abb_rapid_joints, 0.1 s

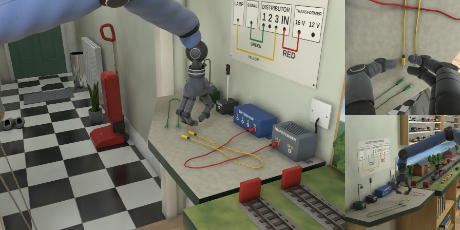R joints 111 16 -124 83 -66 23 -53, 878 -74 55, -1 -3 -100, -87 -49 2, 23, tips 0 -24 158, 15 22 160, -15 22 160. Torso joints 705. Base. Camera 562 -1211 577, 18 91 -38, 98 -20 -2
MoveAbsJ [110.9,15.8,-124.2,83.4,-65.6,22.5,-53.3], vmax, fine, tool0;
g_MoveTo 22.8;
Set_thumb [0.0,-23.6,158.4];
Set_index [15.2,21.6,160.2];
Set_middle [-15.2,21.9,159.9];
Set_torso [705.1];
Set_base [0.0,0.0,0.0];

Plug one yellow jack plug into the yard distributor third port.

MoveAbsJ [110.4,14.2,-125.3,81.4,-66.8,25.4,-57.1], vmax, fine, tool0;
g_MoveTo 23.1;
Set_index [15.2,21.4,160.0];
Set_middle [-15.2,22.4,159.6];
